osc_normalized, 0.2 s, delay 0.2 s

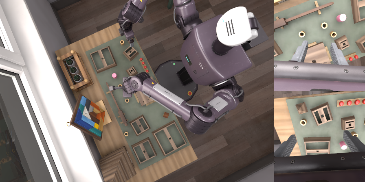R 375 -349 263, 0 0 -100, 0 100 0, 110. L 534 -63 255, 16 -17 -97, -43 -90 9, 52. Base. Camera 520 84 1191, -5 -11 -99, -90 44 0

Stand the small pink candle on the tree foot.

[0.000, 0.000, 0.000, 0.000, 0.000, 0.000, -1.00, 0.039, -0.172, -0.174, -0.061, -0.081, -0.197, 0.06, 0.000, 0.000, 0.000]
